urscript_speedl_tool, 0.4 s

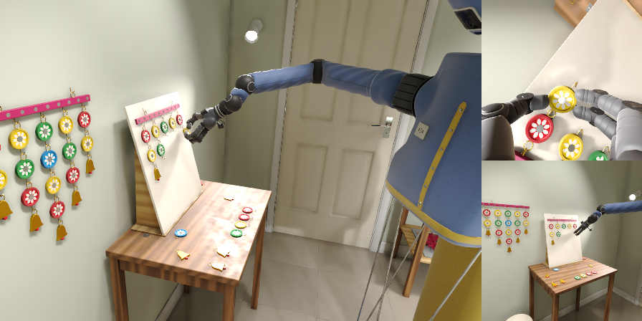R -224 397 1401, -78 59 19, 13 45 -88, 39, tips 0 -31 159, 15 30 160, -15 30 160. Base. Camera 720, 2 35 94, 100 -6 0

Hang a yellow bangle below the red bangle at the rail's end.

speedl(in_tool([0.000, 0.001, 0.018, 0.12, -0.16, -0.01]), a=5)
rq_move(214)
set_thumb([0.000, 0.000, 0.000])
set_index([0.000, 0.000, 0.000])
set_middle([0.000, 0.000, 0.000])
set_base([0.000, 0.000, 0.000])
